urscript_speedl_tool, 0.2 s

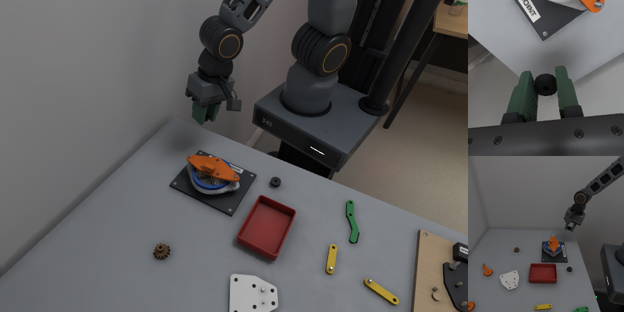R -50 452 546, -20 97 -11, -73 -22 -64, 25. Base. Camera 566, 4 74 67, 100 -5 0

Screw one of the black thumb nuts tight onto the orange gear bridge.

speedl(in_tool([0.142, 0.019, -0.008, -0.03, 0.06, -0.65]), a=5)
rq_move(215)
set_base([0.000, 0.000, 0.00])
